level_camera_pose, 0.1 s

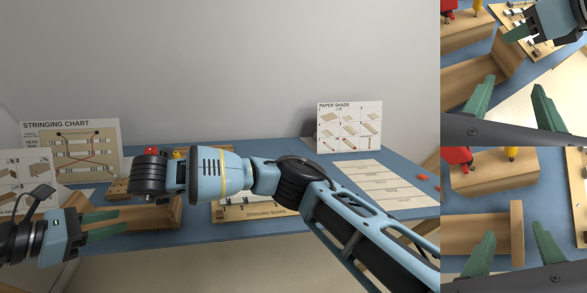R -162 394 305, -11 87 49, 97 -1 23, 50. L -259 363 195, 61 56 56, 74 -17 -65, 50. Base. Camera 546, 0 57 82, 100 0 0
R460599326489587549597499523050 L435591299561556556574483435050 B500500500

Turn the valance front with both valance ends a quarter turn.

R459600326495586551599499511050 L427591303551563558583483446050
